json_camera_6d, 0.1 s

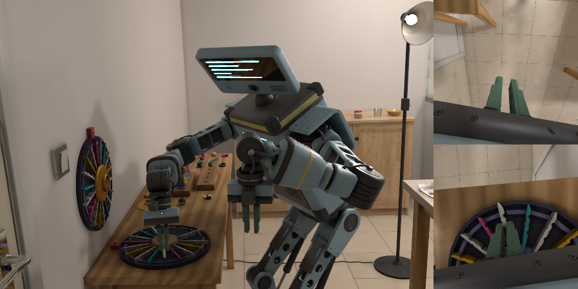R -169 327 1411, 9 99 -11, -99 8 -8, 6. L 89 211 1132, 4 97 23, 97 1 -25, 13. Base. Camera 678, -5 -97 -23
{"right": {"position": [-0.169, 0.327, 1.411], "rotation": [0.072, -0.121, -0.990, -0.994, 0.077, -0.082], "gripper": 0.006}, "left": {"position": [0.089, 0.211, 1.132], "rotation": [0.242, -0.229, 0.943, 0.969, 0.015, -0.246], "gripper": 0.013}, "base": [0.000, 0.000, 0.000]}

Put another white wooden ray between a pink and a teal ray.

{"right": {"position": [-0.169, 0.330, 1.414], "rotation": [0.076, -0.124, -0.989, -0.994, 0.065, -0.085], "gripper": 0.000}, "left": {"position": [0.089, 0.211, 1.132], "rotation": [0.242, -0.229, 0.943, 0.969, 0.015, -0.246], "gripper": 0.013}, "base": [0.000, 0.000, 0.000]}
